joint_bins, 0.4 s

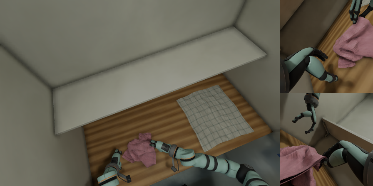R joints 26 28 -37 110 13 -36 41, 516 -25 123, 56 39 -73, 60 42 68, 0, tips 12 31 105, 18 42 105, 4 39 105. L joints 76 65 -79 110 70 -59 70, 522 167 133, 0 0 -100, -93 37 0, 59, tips 13 -4 105, 18 -75 105, 4 -75 105. Torso joints 279. Base. Camera 333 36 1003, 50 -15 -85, -45 -88 -11

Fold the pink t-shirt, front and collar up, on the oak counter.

120 127 135 143 129 107 134 1 128 128 128 128 128 128 128 128 128 128 128 128 128 128 128 128 187 128 128 128 128 128 128 128 128 128 128 128 128 128
